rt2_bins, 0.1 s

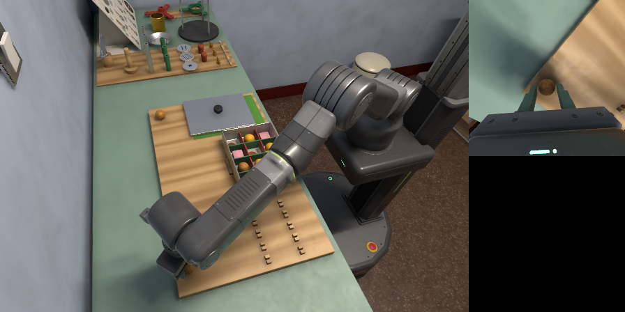R 735 274 54, 0 0 -100, -71 -70 0, 41. Base. Camera 721 536 749, -21 -61 -77, -96 28 3

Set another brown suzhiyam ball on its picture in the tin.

0 128 128 128 128 128 128 170 128 128 128
